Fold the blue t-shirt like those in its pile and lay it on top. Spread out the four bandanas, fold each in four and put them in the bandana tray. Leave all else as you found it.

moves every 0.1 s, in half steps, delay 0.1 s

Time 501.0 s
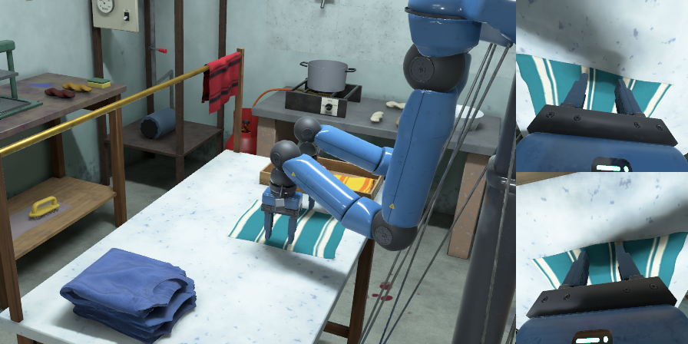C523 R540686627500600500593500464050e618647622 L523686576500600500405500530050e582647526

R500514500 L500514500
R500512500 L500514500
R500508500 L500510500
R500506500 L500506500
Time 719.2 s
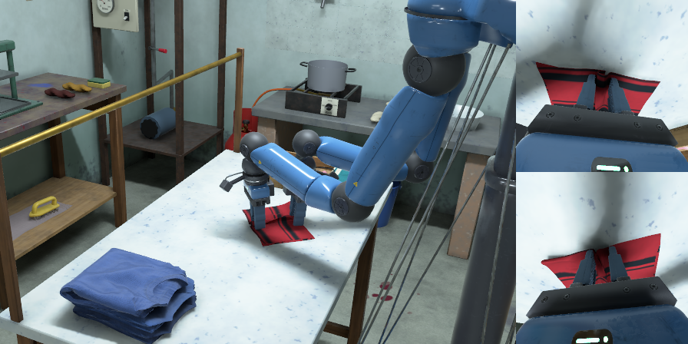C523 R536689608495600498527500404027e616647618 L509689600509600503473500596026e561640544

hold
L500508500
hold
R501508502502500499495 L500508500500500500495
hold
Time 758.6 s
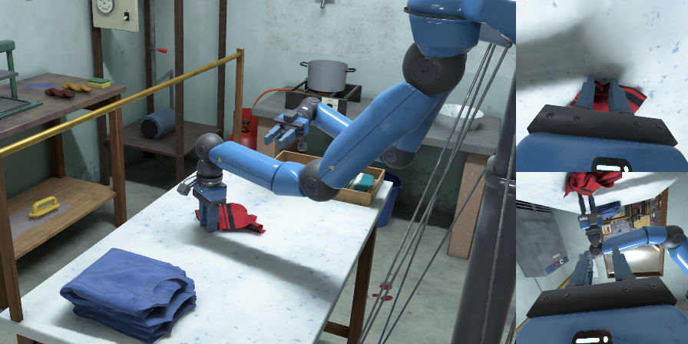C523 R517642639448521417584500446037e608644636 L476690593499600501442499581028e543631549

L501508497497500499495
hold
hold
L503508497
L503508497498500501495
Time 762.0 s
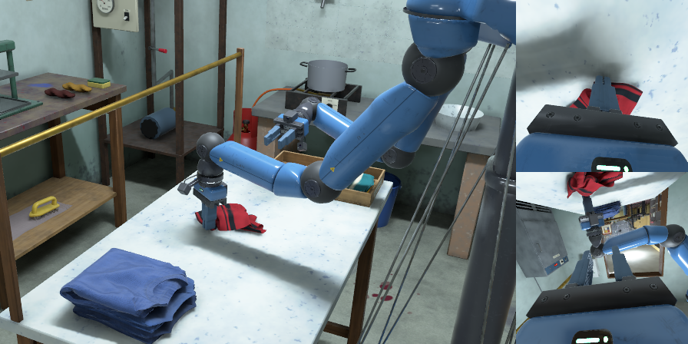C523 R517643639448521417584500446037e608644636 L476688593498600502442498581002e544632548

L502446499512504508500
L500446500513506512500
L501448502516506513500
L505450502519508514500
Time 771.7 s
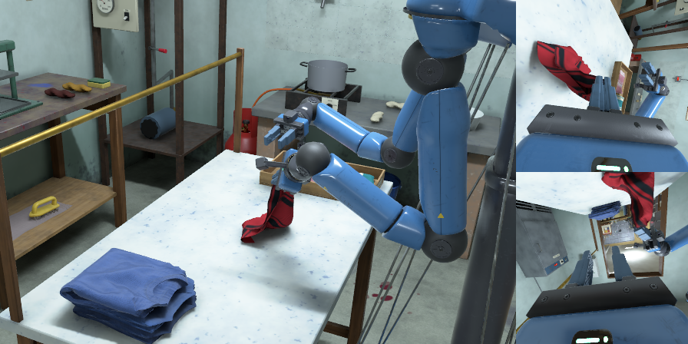C523 R517643639448521417584500447037e608644636 L521650583471561574516427567002e607645512

L528532480483486485500
L525528483486486486500
L523528482486486486500
L523526482486486486500
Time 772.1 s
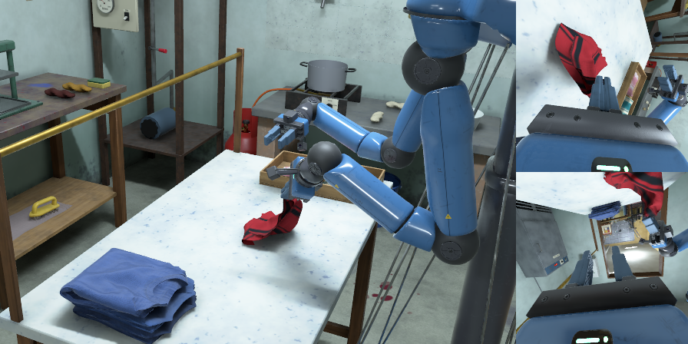C523 R517643639448521417584500447037e608644636 L526656579471571564502434575002e610644508

L524526484486484486500
L522526485486484486500
L520524485486484486500
L518522486484484487500
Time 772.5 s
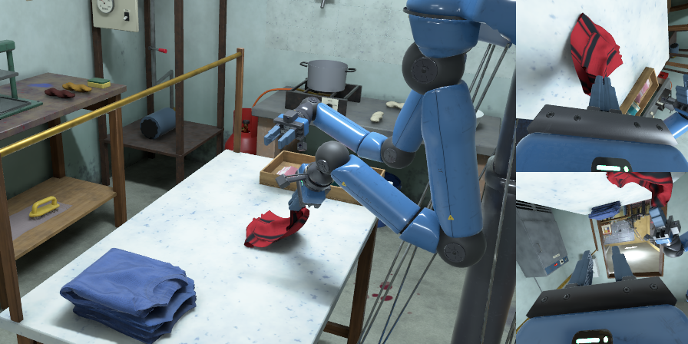C523 R517643639448521417584500447037e608644636 L532663575472582551484444581002e610643504

L518520486484484487500
L515518489486486486500
L511514491488488487500
L508510494492490490500
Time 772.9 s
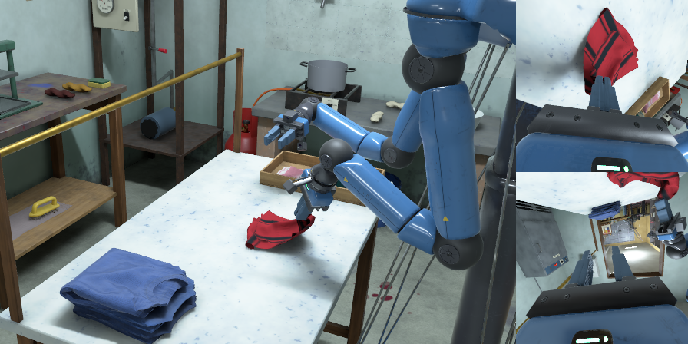C523 R517643639448521417584500446037e608644636 L535667573476589538470455584002e607643503

L507506495493494494500
hold
L500500500500498500500
L500500500
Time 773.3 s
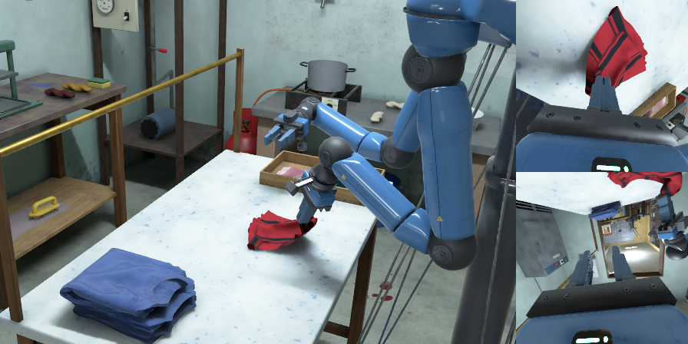C523 R517643639448521417584500446037e608644636 L536669572478591534465460585002e606644503

hold
hold
R498500496505500502500 L500500500
R499502492510502504500 L499502498
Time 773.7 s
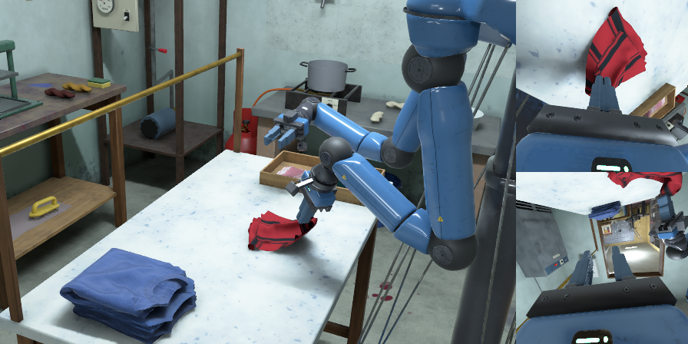C523 R517643639448521417584500446037e608644636 L536669572477591534465460584002e606644503

R499506487515502505500 L499504498501502502500
R499506483521502504500 L499502498503502501500
R500508478526504505500 L500502496503502501500
R499510477528504506500 L500504496503502503500
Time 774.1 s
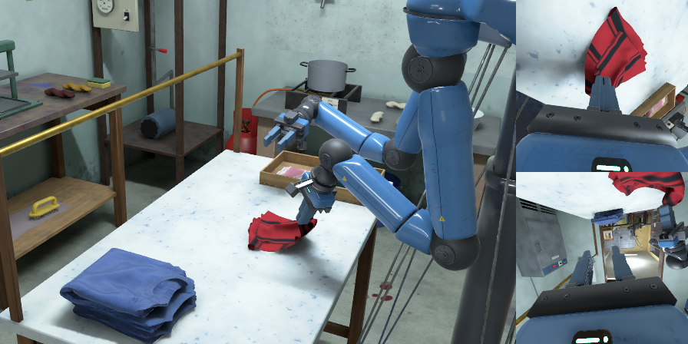C523 R517644636446529421584509446037e609645634 L536669571477591535466459584002e607643503

R499510477528502506500 L498506496503502503500
R499512472530502505500 L498506496503502503500
R498514473530502505500 L498504496505502502500
R499514472528502504500 L498506496
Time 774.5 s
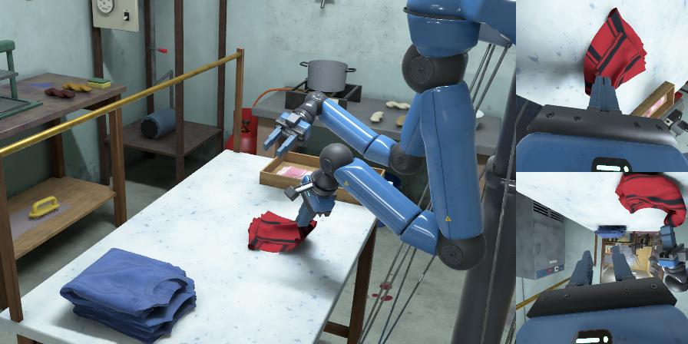C523 R516646631443544431582524448037e613646629 L536671571476589538468456584002e610642501

R499512470527502502500 L497506497503502503500
R499514470527500502500 L498506496503504503500
R499516470526500500500 L498506496505504502500
R500518468526500500503 L498506496505504502500
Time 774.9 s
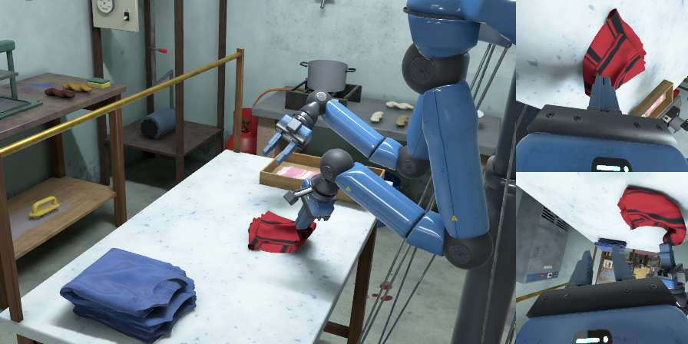C523 R516649624441556442581537454037e617647625 L535672570475588541471453583002e613641501

R499520466527500498500 L498506496505502502500
R499520466528500495500 L498506494505502502500
R501520465530500494500 L496506495506504504500
R500522463531500492500 L496508495506504504500
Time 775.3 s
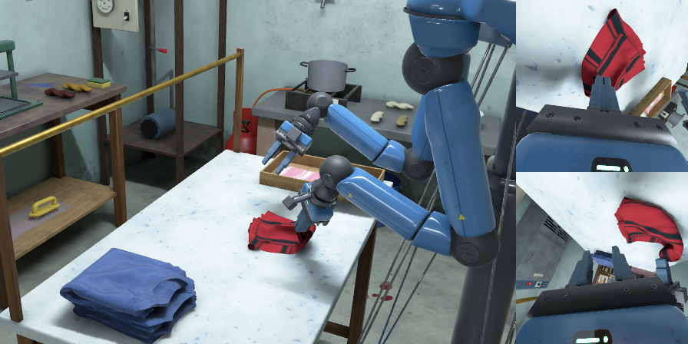C523 R515654617442568455581544463038e619647622 L535673569475585545473449582002e616640502

R499524461532500489500 L498508494506504504500
R499524461531498487500 L498508496506504504500
R499524461526498485500 L497508497505504502500
R499524461524498484500 L496510495505504502500
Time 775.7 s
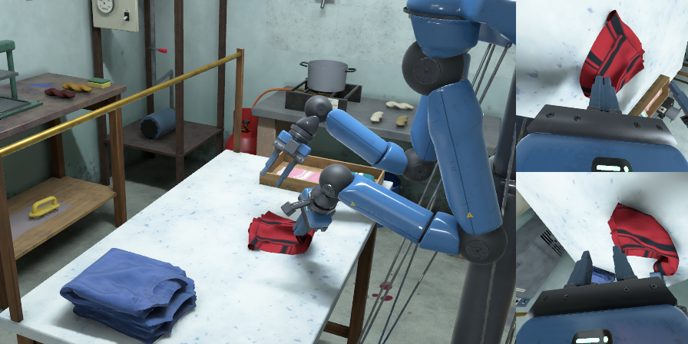C523 R515659608448582474585546474040e617647620 L534675568474582550478444580002e620639503

R499524461521498483500 L496510495506504504500
R501524461518496480500 L497508497506504504500
R500524459512496476500 L496508495505504502500
R500522459508496473500 L495510493508504503500
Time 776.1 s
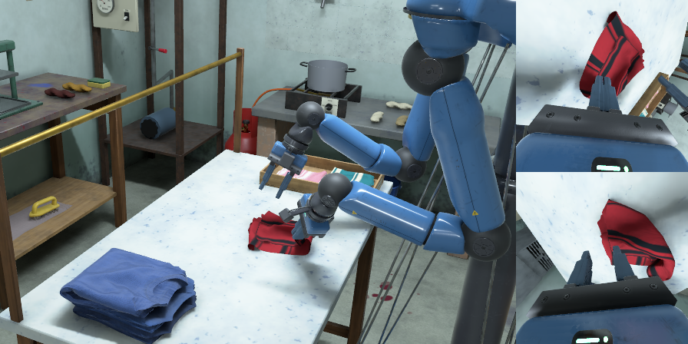C523 R515665599461591487591537483040e610646617 L533677567473580554482441578002e623639505

R501522456506494467500 L496510495508506503500
R503522455503492466500 L496510495508506503500
R503524455500494470500 L494512496505504502500
R502528458501496471500 L495514498505502502500
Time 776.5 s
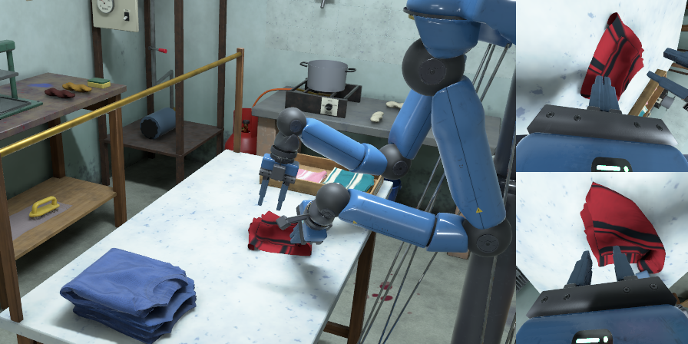C523 R516670590484598491598515488040e597642612 L532680566474576560486436575002e625638509

R503530464502498480500 L496516500
R501530471504498490500 L497518499
R501526480506500498500 L498516501
R500520485504500500500 L499514503
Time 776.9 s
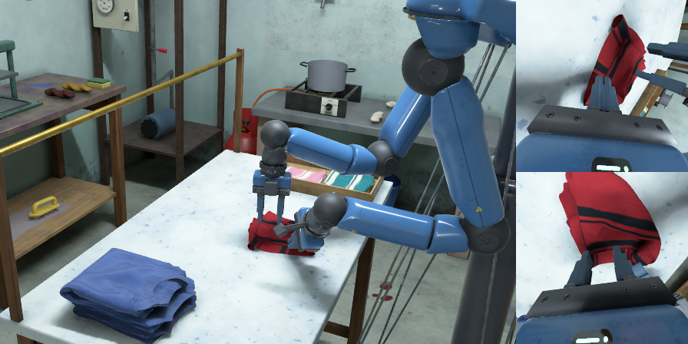C523 R516677581500600493600499491040e590639608 L531683565474574562487434574002e625639511

R501512493 L499508503
hold
hold
hold
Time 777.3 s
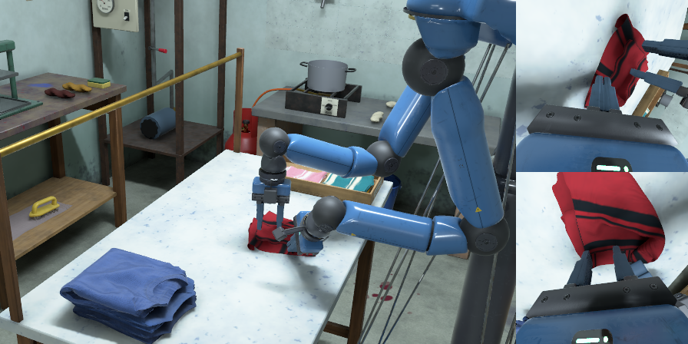C523 R516680579500600495600500491040e590639607 L531686566474574562488434574002e624639511

R500500500
R500502500
R500504500
R500508500 L499500498
R500512500503500501500
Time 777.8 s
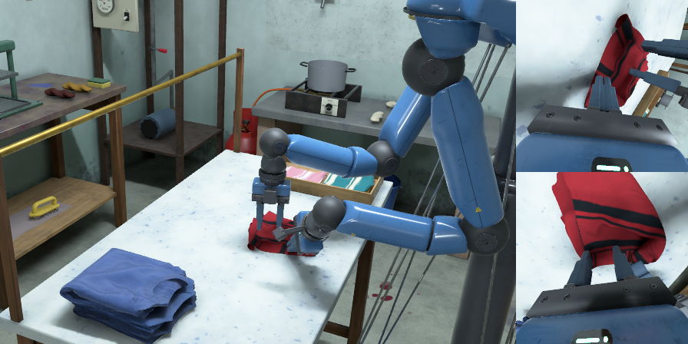C523 R516681579500600495600500491040e590639607 L531686566474574562487434574002e624639511

R500514500 L498502501
R500516500502500499500 L498504501500502500500
R500518500504500498500 L500504500
R500520500504500500500 L500504500
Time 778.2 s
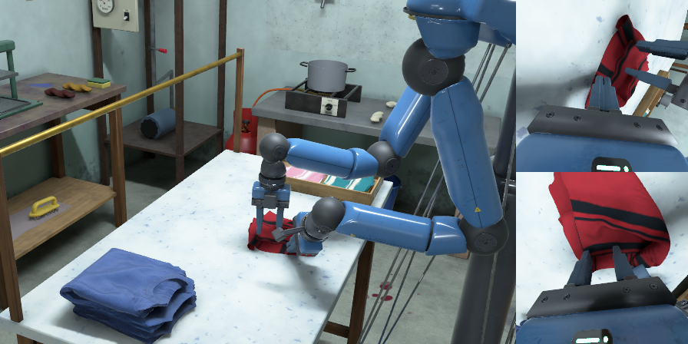C523 R516684580500600497600500491040e591639607 L531686566474574562488434574002e624639511

R502518499 L500506500
R502516499502500499500 L500508500
R500512500502500499500 L502508499
R498508501503500501500 L502508499
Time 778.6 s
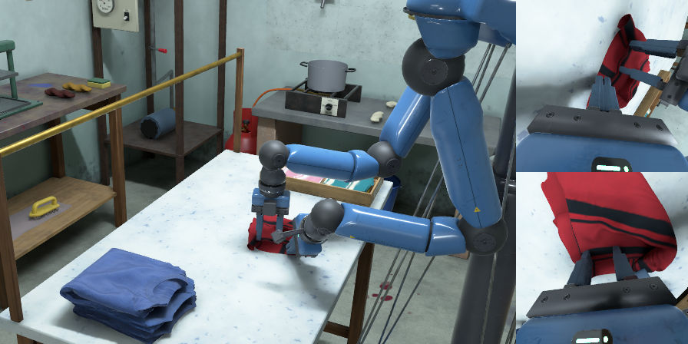C523 R516688579500600499600500491040e591639607 L531687566474574562488434574002e623639512

R498506501 L500510500
hold
hold
hold
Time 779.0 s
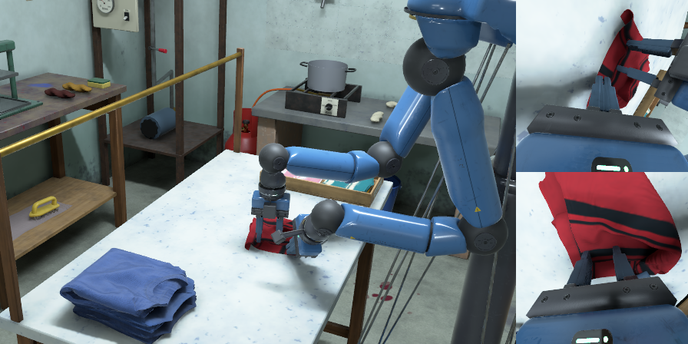C523 R516689579500600500600500491040e591639607 L531687566474574562488433574002e623639512

hold
R500502500
R500504500
R500506500
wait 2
R500506500499500498497
hold
R500506500500500500497
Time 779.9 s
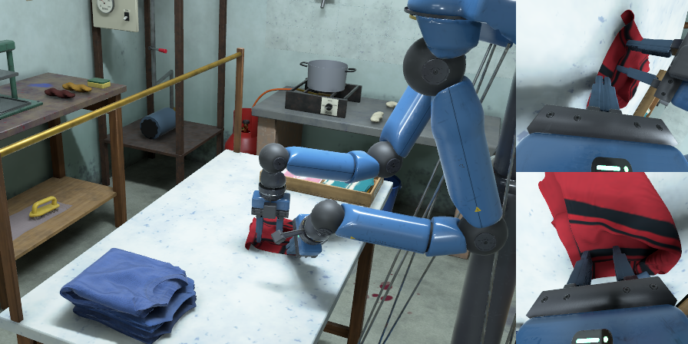C523 R516689579500600500600500491040e591639607 L531687566474574562488433574002e623639512

hold
R498506501502500499496
hold
R496506502500500500492
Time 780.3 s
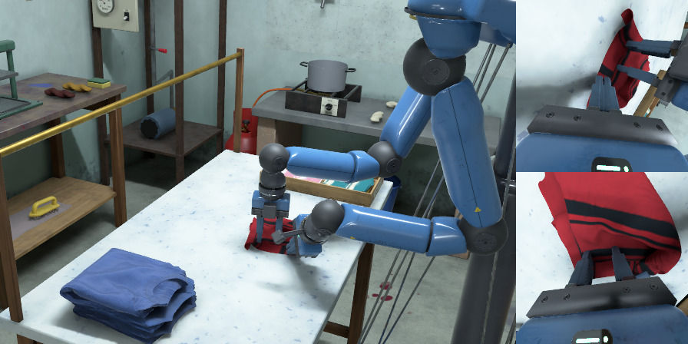C523 R516689579500600500600500491037e591639606 L531687566474574562488434574002e623639512

R494506500
R494506500500500500490
R494506502
R494506502500500500496
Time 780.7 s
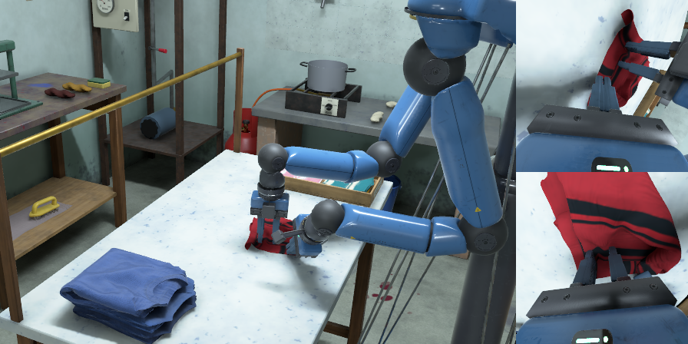C523 R515689579500600500600500491027e590638606 L531687566474574562488434574002e623639512

hold
R494506500500500500496
hold
R494506502
